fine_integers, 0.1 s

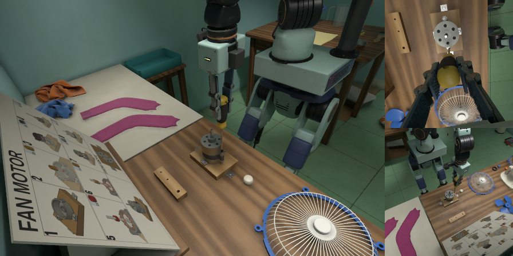R 435 43 1004, 1 -2 -100, -100 -8 0, 31. Base. Camera 789 385 1338, -46 -63 -63, -76 65 -10
43517,4269,100435,23018,-21226,259,3051,0,0,0

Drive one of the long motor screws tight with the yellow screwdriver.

43713,4230,100235,16964,-26247,151,2033,4,4,1
